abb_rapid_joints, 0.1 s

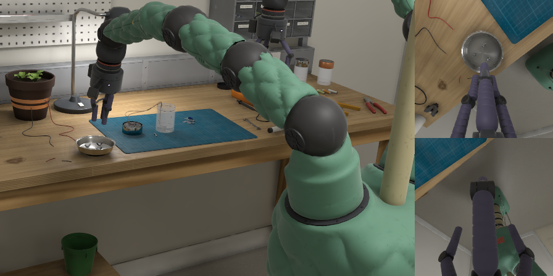R joints -7 35 4 76 -21 69 15, 615 -175 255, 0 0 -100, 0 -100 0, 102. L joints 5 63 1 45 -23 59 -16, 770 259 112, 19 2 -98, -32 -94 -8, 20. Torso joints 261. Camera -836 1050 719, 76 -55 -34, -56 -83 8
T_ROB_R: MoveAbsJ [-6.7,34.7,4.1,75.7,-21.4,69.2,15.0], vmax, fine, tool0;
T_ROB_R: g_MoveTo 101.9;
T_ROB_L: MoveAbsJ [4.6,63.1,0.8,45.0,-23.2,59.5,-15.7], vmax, fine, tool0;
T_ROB_L: g_MoveTo 20.2;
Set_torso [260.8];

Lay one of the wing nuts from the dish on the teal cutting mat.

T_ROB_R: MoveAbsJ [-6.7,34.6,4.1,75.7,-21.4,69.2,15.0], vmax, fine, tool0;
T_ROB_L: MoveAbsJ [4.4,73.4,-2.1,34.7,-22.9,59.9,-19.1], vmax, fine, tool0;
